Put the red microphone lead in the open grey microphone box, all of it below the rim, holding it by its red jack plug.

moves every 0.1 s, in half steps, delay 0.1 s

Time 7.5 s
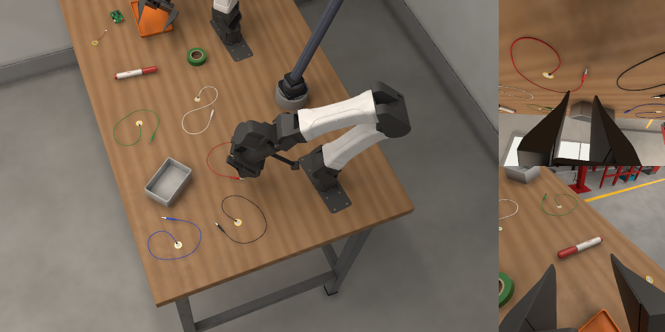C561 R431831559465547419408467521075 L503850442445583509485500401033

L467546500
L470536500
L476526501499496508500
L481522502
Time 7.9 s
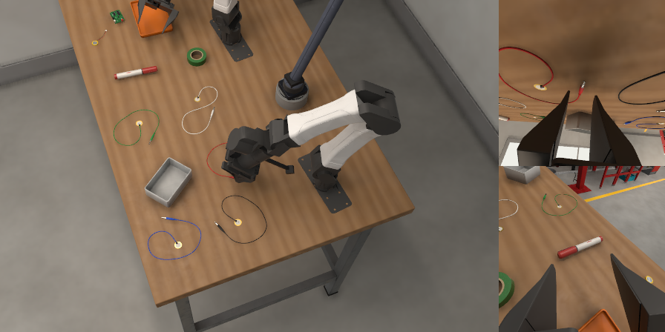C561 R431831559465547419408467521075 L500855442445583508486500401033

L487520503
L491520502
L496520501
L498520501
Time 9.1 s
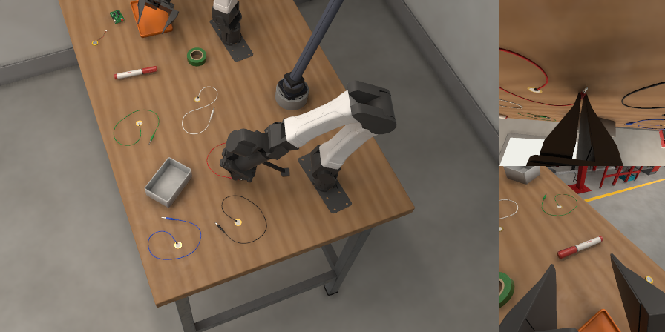C561 R431831559465547419408467521075 L498858442442581508486500401005

hold
L508514501499498496500
L509498498500496493500
L509478498
L507440500500494497500
L505398504500494503500
L501356514502494516500
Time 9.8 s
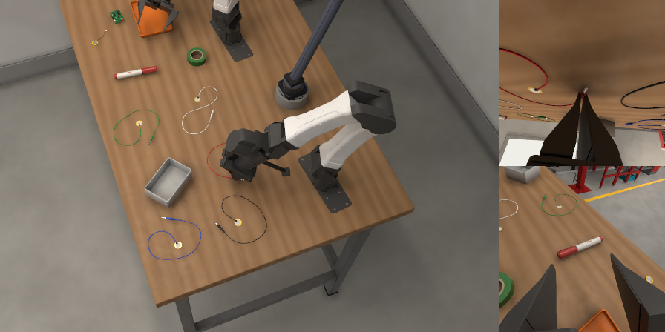C561 R431831559465547419408467521075 L499856442444582507487500401005

L505334526502494526500
L521334537503494528500
L536344540505494524500
L539350541506492521500
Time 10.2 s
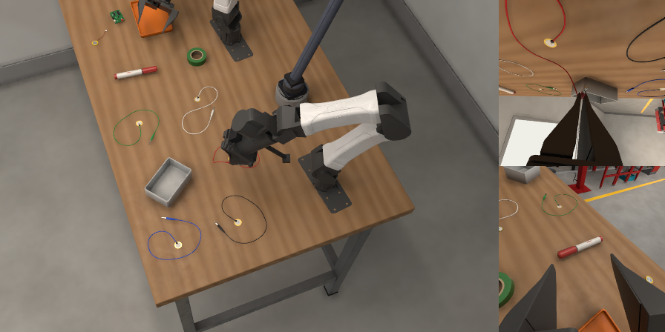C561 R431831559465547419408467521075 L497829447429570508487499401004

L535352539506490521500
L532352539504488522500
L530354535503488523500
L527354529503486523500
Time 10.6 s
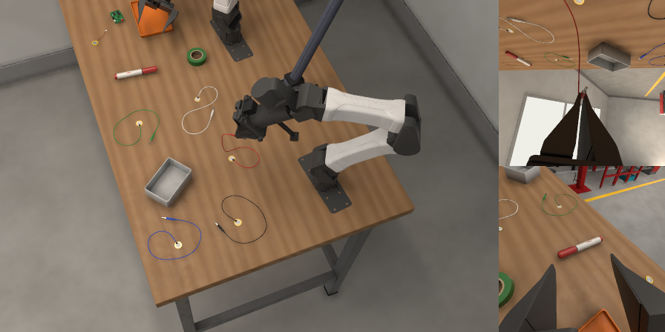C561 R431831559465547419408467521075 L499810453421560511486500401004

L522352519501484524500
L518350507499484526500
L512348499499484526500
L507348492498484527500
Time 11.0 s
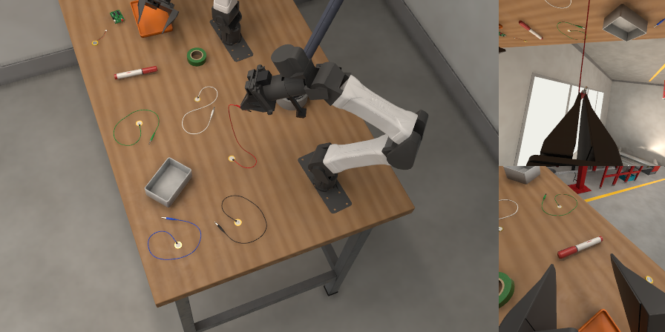C561 R431831559465547419408467521075 L501784460412546511487500401004

L502350486497484530500
L491352482498486527500
L479358476497484522500
L459364469495482516500
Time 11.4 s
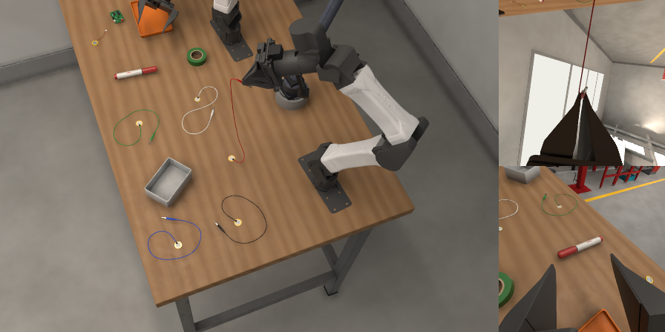C561 R431831559465547419408467521075 L500762459406532508492501400004

L442374467494482512500
L423398458493478508500
L413424458495478506500
L408454462495480506500
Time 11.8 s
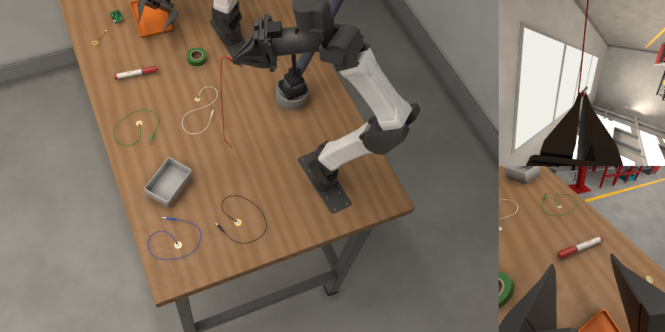C561 R431831559465547419408467521075 L492744455403523499502502400004

L409472464495482506500
L412478461497480510500
L410472458498480514500
L407470458499478518500
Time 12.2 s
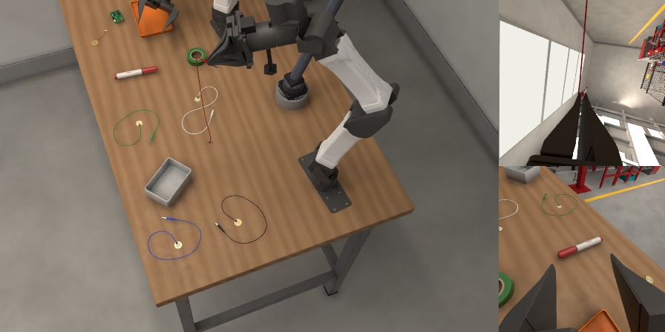C561 R431831559465547419408467521075 L479742450404524487513500401004

L406472459499478518500
L407474460499478518500
L411474462498478517500
L426472466498480517500
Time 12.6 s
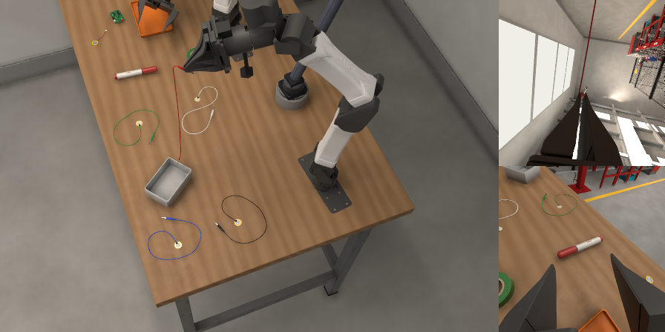C561 R431831559465547419408467521075 L465743445405521477523500403004

L447472473
L469470479
hold
hold
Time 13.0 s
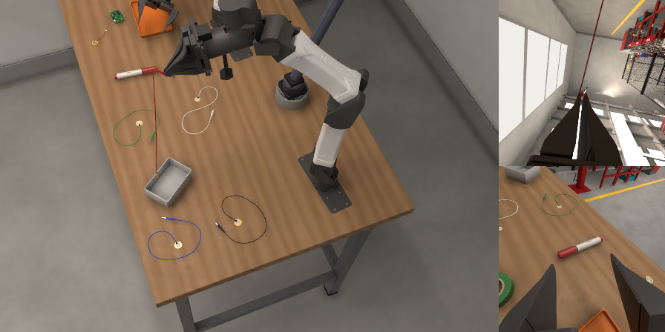C561 R431831559465547419408467521075 L459743443406519473527500404004

L495474486
hold
hold
hold
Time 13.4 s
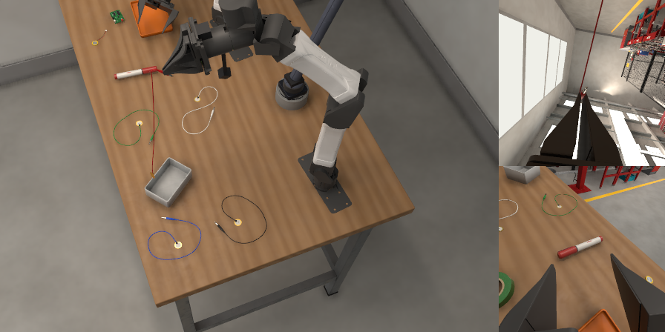C561 R431831559465547419408467521075 L459741443405517473528501404004

hold
hold
hold
hold
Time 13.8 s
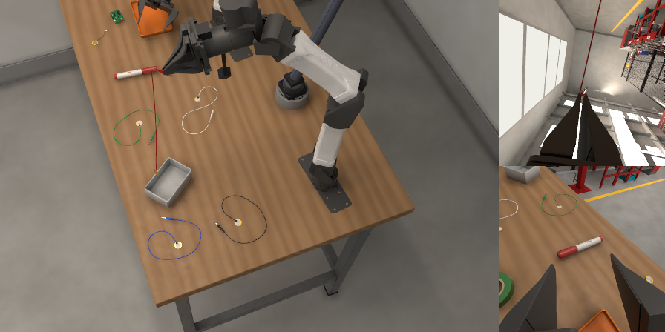C561 R431831559465547419408467521075 L459741443405517473528501404004

hold
hold
hold
hold
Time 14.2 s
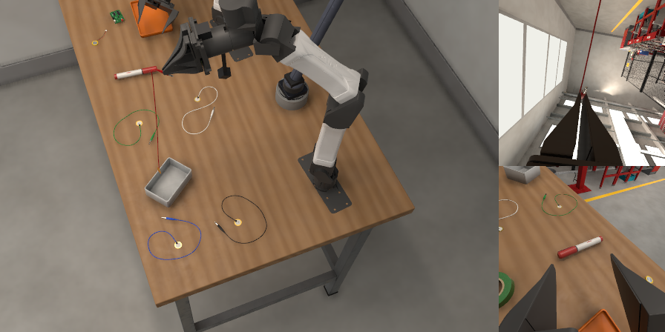C561 R431831559465547419408467521075 L459741443405517473528501404004

hold
hold
hold
hold
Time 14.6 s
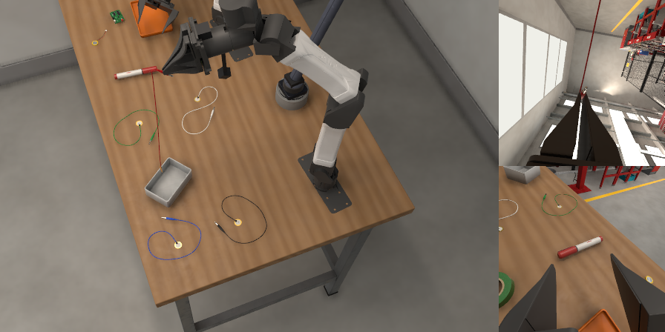C561 R431831559465547419408467521075 L459741443405517473528501404004

hold
hold
hold
hold
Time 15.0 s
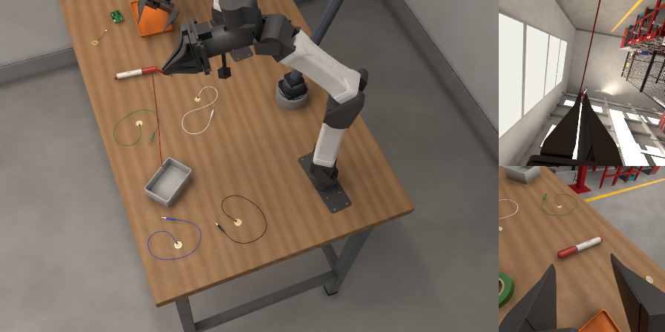C561 R431831559465547419408467521075 L459741443405517473528501404004

hold
hold
hold
hold
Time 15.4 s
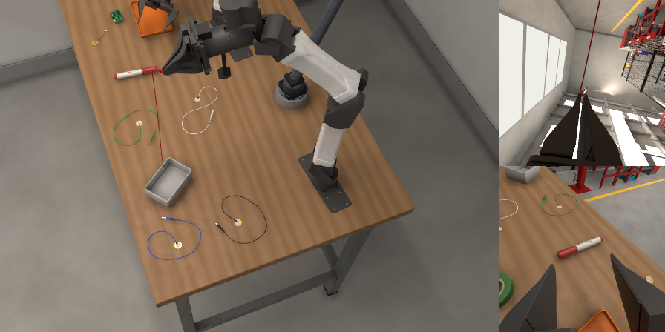C561 R431831559465547419408467521075 L459741443405517473528501404004

hold
hold
hold
hold
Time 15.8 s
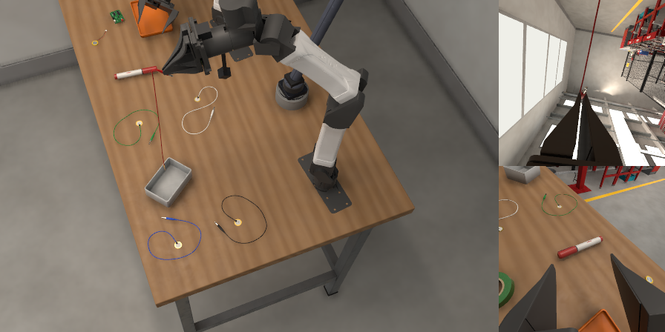C561 R431831559465547419408467521075 L459741443405517473528501404004

hold
hold
hold
hold
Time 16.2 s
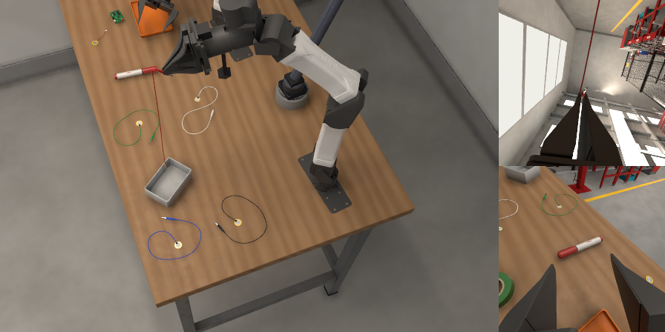C561 R431831559465547419408467521075 L459741443405517473528501404004

hold
hold
hold
hold
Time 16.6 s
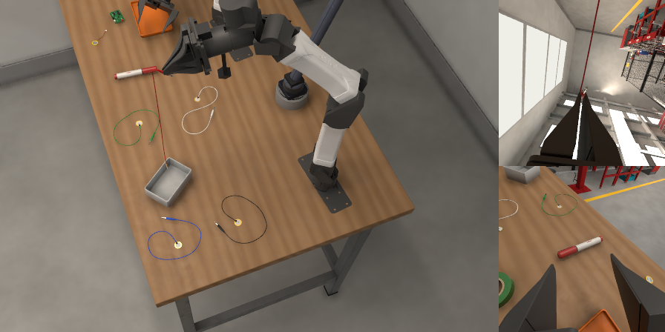C561 R431831559465547419408467521075 L459741443405517473528501404004

hold
hold
hold
hold
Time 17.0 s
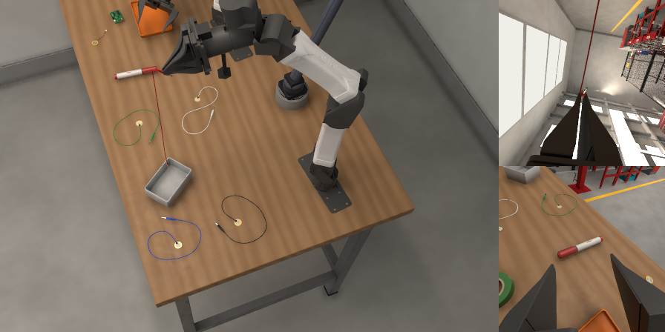C561 R431831559465547419408467521075 L459741443405517473528501404004

hold
hold
hold
hold
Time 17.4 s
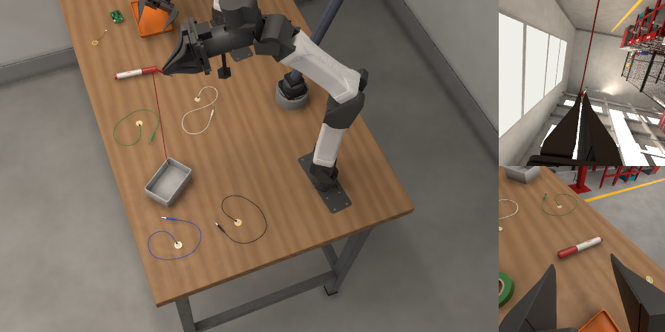C561 R431831559465547419408467521075 L459741443405517473528501404004

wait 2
L495520494499492496500
L496554498501488484500
L499586498502484473500
L502612499505482466500
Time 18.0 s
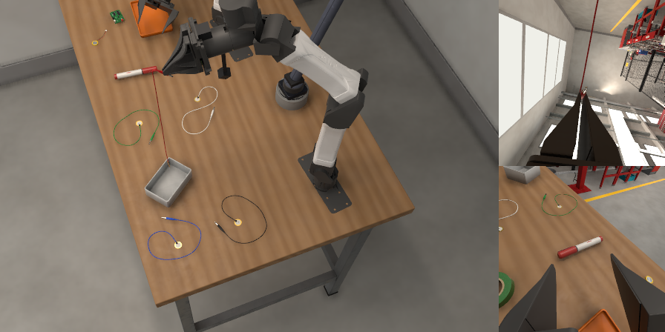C561 R431831559465547419408467521075 L459742443406518471529500404004

L506616498506480462500
L508610497506480465500
L507596492507480470500
L505586486505480474500
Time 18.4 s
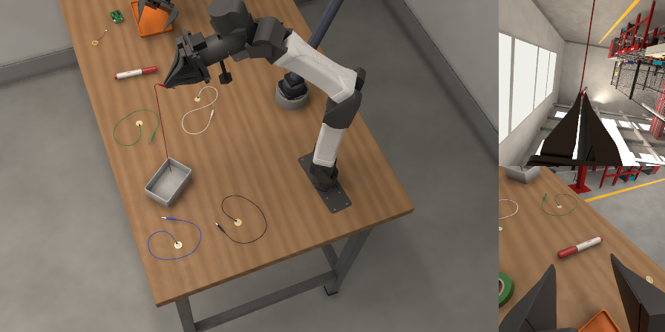C561 R431831559465547419408467521075 L459755442412531464537498407004

L499578483507484477500
L493570478507486480500
L488568474507486480500
L484566472507488480500
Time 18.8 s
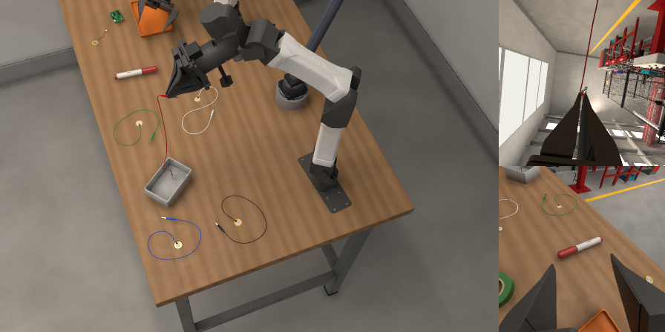C561 R431831559465547419408467521075 L459761440416538460542498409004

L485566474507486480500
L490566480507488480500
L494564489507486482500
L501564494507486482500
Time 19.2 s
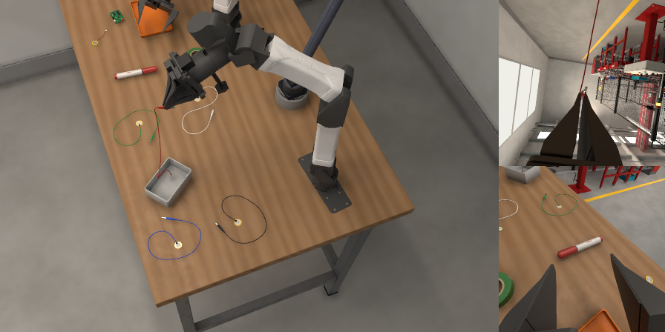C561 R431831559465547419408467521075 L457767437421544457546497411004

L503568498508484481500
L504578499509482478500
L506586501509480476500
L506590501509478473500
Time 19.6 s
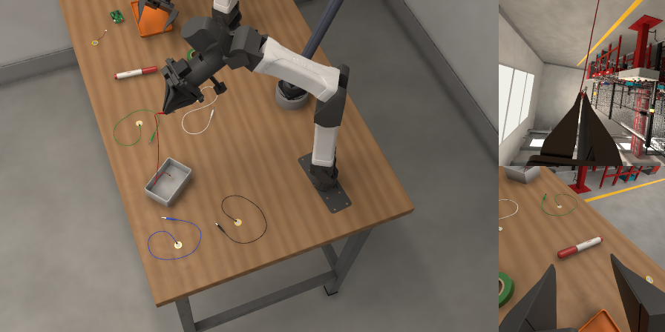C561 R431831559465547419408467521075 L457772437425548455550498414004

L507590500508478474500
L508588497509478476500
L508584497509478478500
L508582497510478480500
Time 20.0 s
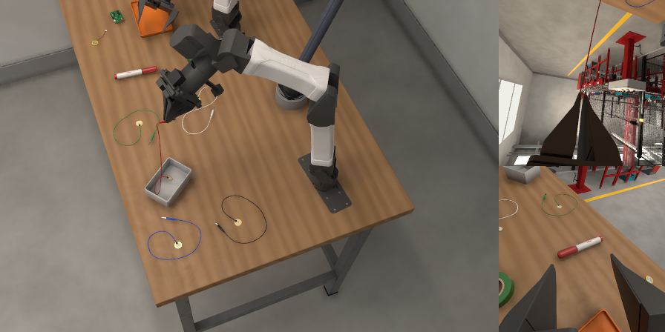C561 R431831559465547419408467521075 L457782438433557452556497417004

L508582497510480480500
L506584498510480480500
L505586496510480480500
L503586498510480480500
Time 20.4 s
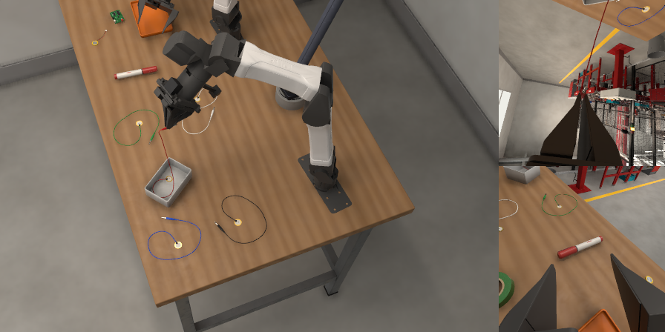C561 R431831559465547419408467521075 L457790438440563451562498421004

L503586498513480480500
L503586498513480480500
L503588498513480480500
L504588499514482482500
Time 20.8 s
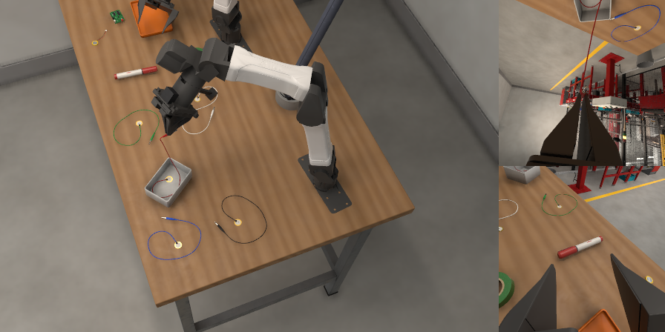C561 R431831559465547419408467521075 L456798438447568449567497426004

L506588501514482482500
L507588500514482482500
L506586501515480483500
L503584500515480483500
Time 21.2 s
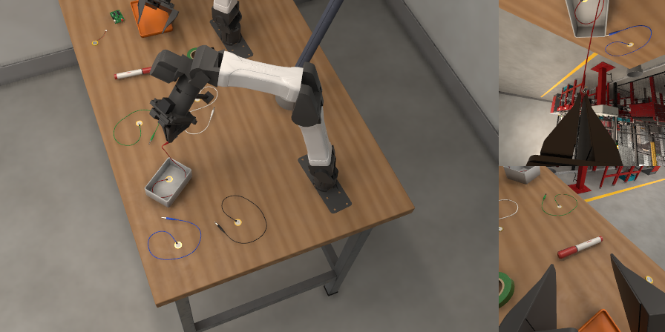C561 R431831559465547419408467521075 L456807439455573450572497431004

L497584500516480488500
L492582499516480491500
L489580498515480493500
L483578501515482496500
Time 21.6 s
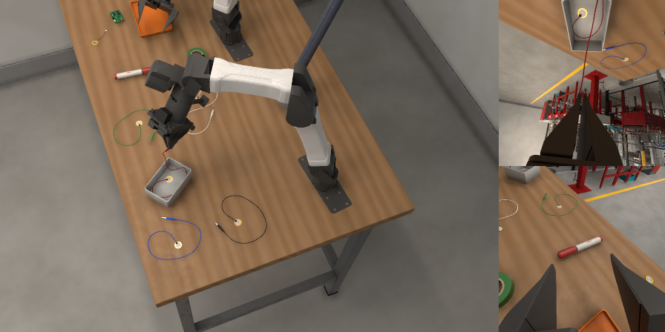C561 R431831559465547419408467521075 L456815439461577450576497435004

L481578502514486499500
L484580502514490499500
L488580501515492496500
L490580503514494495500
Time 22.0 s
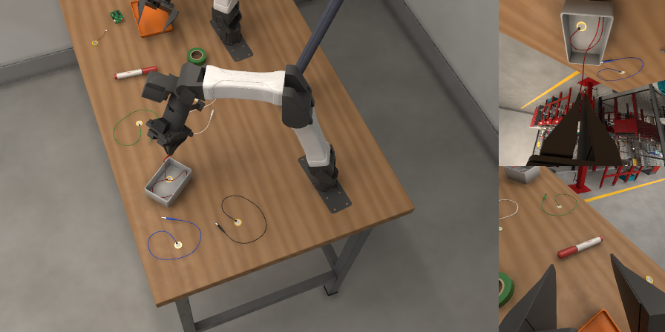C561 R431831559465547419408467521075 L455823439465580452579499439004

L488580501514496495500
L490582500514496495500
L493584500512498493500
L493580498512498493500
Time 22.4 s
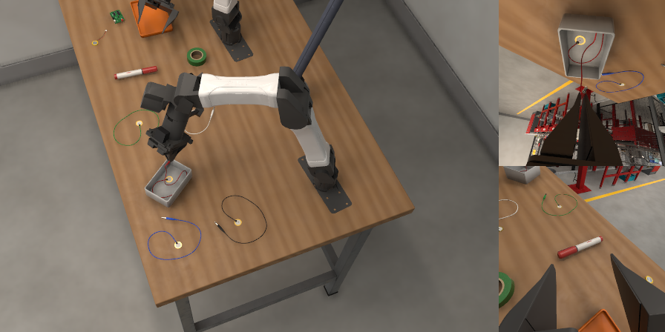C561 R431831559465547419408467521075 L455831439468583455580499440004

L492566499
hold
hold
hold
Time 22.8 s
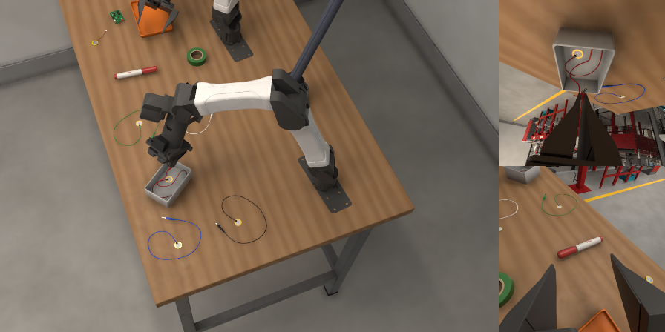C561 R431831559465547419408467521075 L455838439469585458580499440004

hold
hold
L491526494503500498500
L482530489504500499500
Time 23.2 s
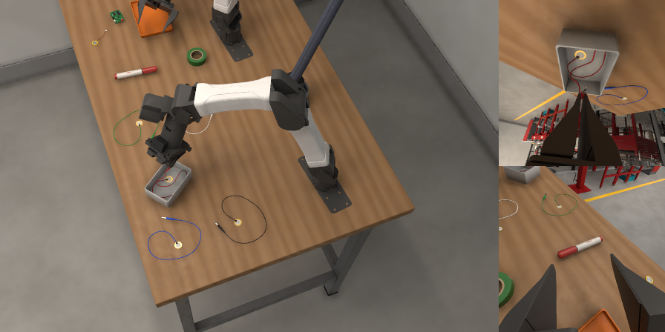C561 R431831559465547419408467521075 L454838439468585458580501440004

L473534485
L467538480507500500500
L465540477507502500500
L463536478508502501500
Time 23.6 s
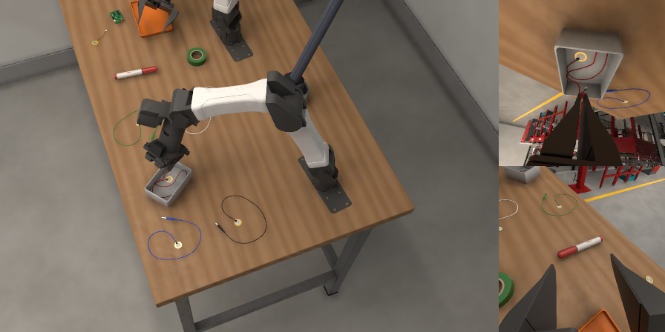C561 R431831559465547419408467521075 L452843437471587460581500441004

L464536480510502500500
L468540481510502500500
L475548484509504498500
L485556487506504495500
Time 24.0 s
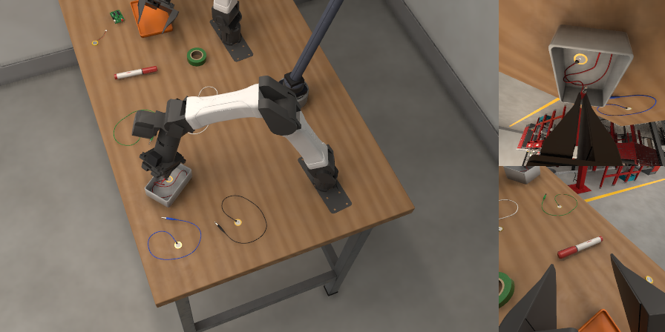C561 R431831559465547419408467521075 L450847434472588462581501442004

L489560488
L494564492504504495500
L501566494
L505564494
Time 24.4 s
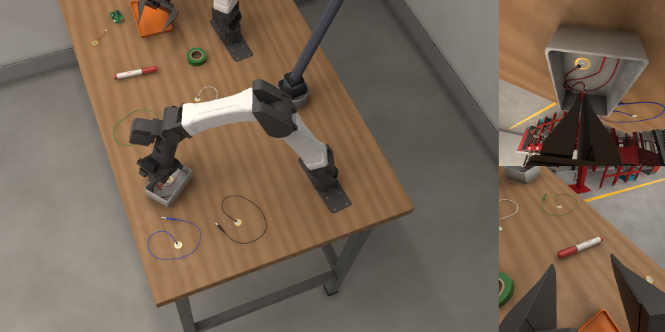C561 R431831559465547419408467521075 L449851433472589464581501441004

L505556494
L502546493
L501538494
hold
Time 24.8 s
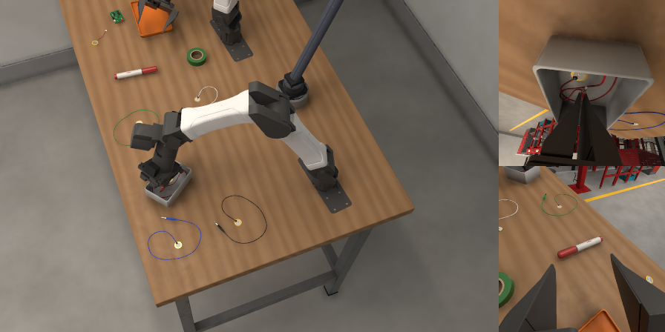C561 R431831559465547419408467521075 L449855433472589464580501441004

L505532496
hold
L508530497501500494511
hold
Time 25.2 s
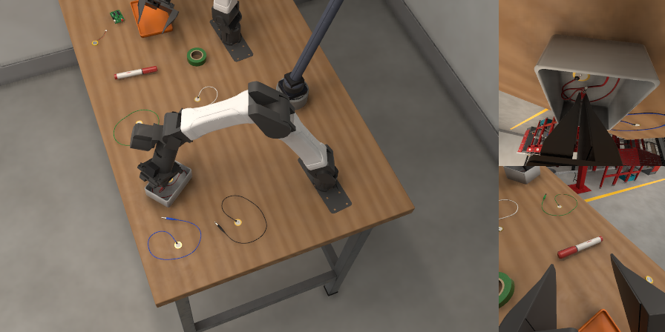C561 R431831559465547419408467521075 L448855433471589464580502441011

hold
hold
L506526495
L506514495
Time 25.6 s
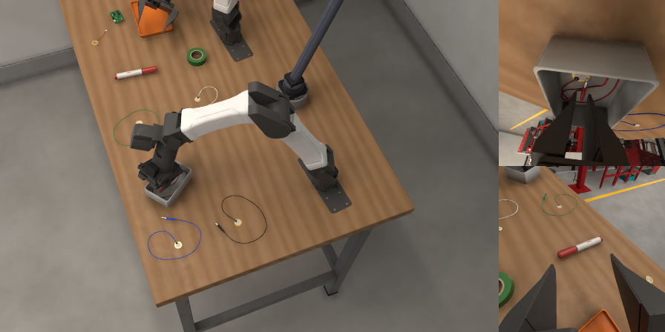C561 R431831559465547419408467521075 L449855433471589464580502441015

L506496495
L509472496
L509446496
L508420501
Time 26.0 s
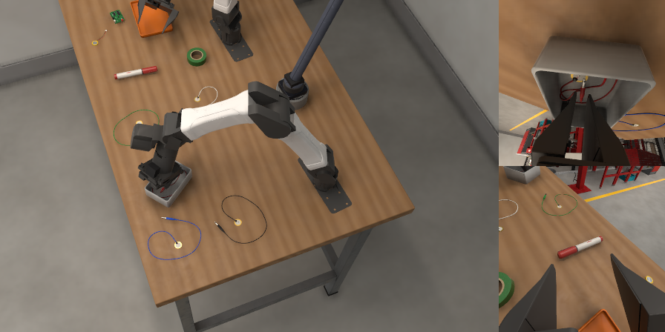C561 R431831559465547419408467521075 L450855433473589464580500441015

L508402507500502500510
L517392515494500505500
L527384525486500511514
L534372535479500516500
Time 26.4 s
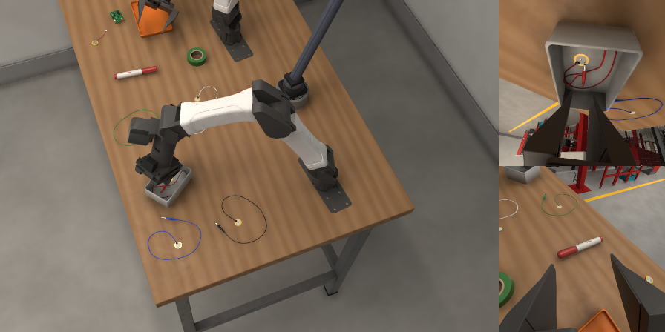C561 R431831559465547419408467521075 L450845434474589463580499440036

L532366546474498522504
L532378541474498522500
L529402528476494518500
L524432509
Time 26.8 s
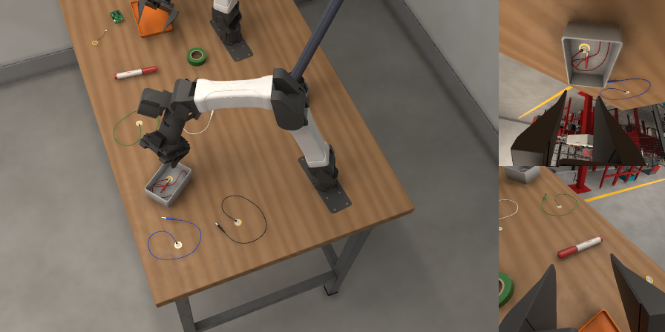C561 R431831559465547419408467521075 L454830442464582456578501438040

hold
hold
hold
hold
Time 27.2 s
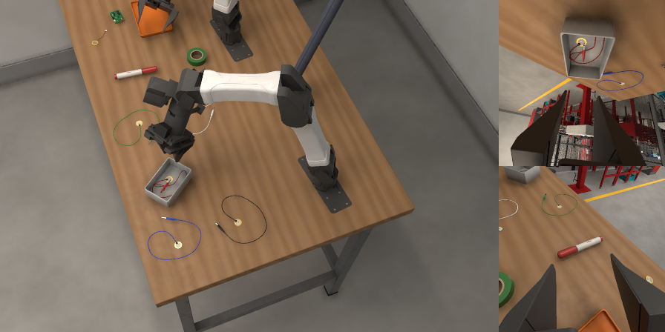C561 R431831559465547419408467521075 L456828441465580452580498440040

hold
hold
hold
hold
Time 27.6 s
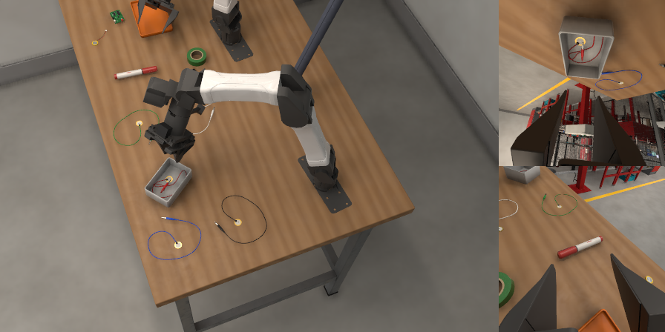C561 R431831559465547419408467521075 L456828441466580451580498440040

hold
hold
hold
hold
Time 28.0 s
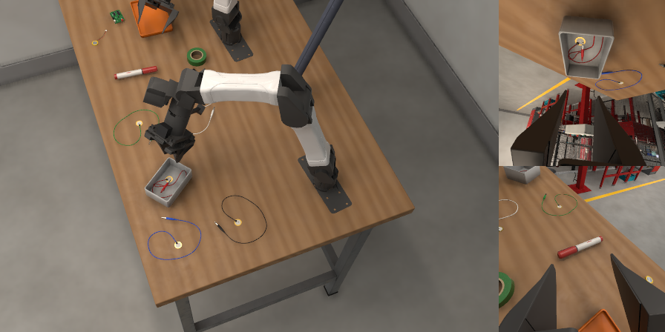C561 R431831559465547419408467521075 L456828441466580451580498440040

done
